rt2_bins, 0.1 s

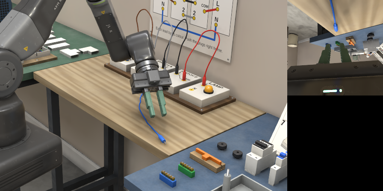R 433 -230 879, -41 -63 -66, 84 -55 0, 23. Base. Camera -528 -939 1473, 71 57 -41, 63 -77 3

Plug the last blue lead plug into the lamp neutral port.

0 129 127 123 125 130 130 201 128 128 128
